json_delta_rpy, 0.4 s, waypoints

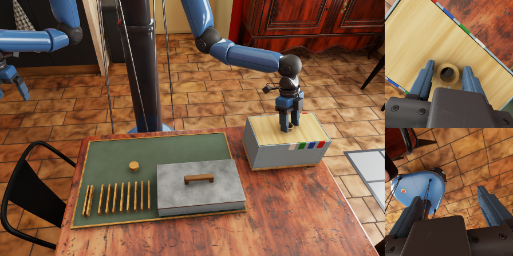R 364 -376 202, 0 0 -100, 0 -100 0, 94. L 384 669 172, 26 22 -94, 66 -75 0, 50. Base. Camera 1110 353 843, -71 -4 -70, -8 100 2

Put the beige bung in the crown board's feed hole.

{"right": {"position": {"x": 0.1, "y": 0.0, "z": 0.1}}, "left": {"position": {"x": 1.4, "y": -5.6, "z": 22.0}, "rotation": {"roll": 0.0, "pitch": 0.2, "yaw": -0.3}, "grip": 0.61}, "base": {"forward": 0.0, "left": 0.2, "turn_left": 0.0}}
